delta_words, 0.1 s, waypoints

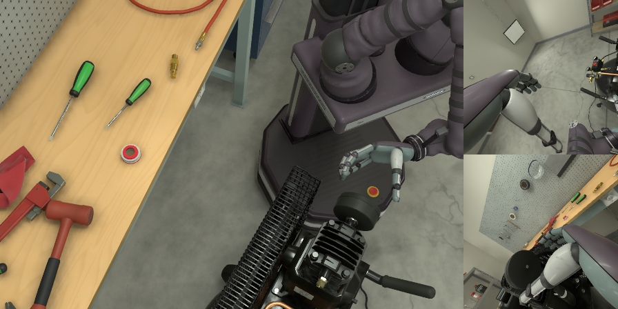R 364 1153 542, -48 0 -87, -87 0 48, 114, tips 15 -22 138, 21 107 141, 4 107 141, -13 107 136, -28 108 120. L 599 874 600, 0 100 0, -41 0 91, 114, tips 15 24 137, 21 -109 141, 4 -109 141, -13 -110 136, -28 -111 118. Camera 1345, 3 88 47, 100 -3 0

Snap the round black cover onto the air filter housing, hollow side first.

R right 11 away 24 cw 1 open 1t500499500i500500500m500501500r500500500l500502499 L right 0 tipaway 0
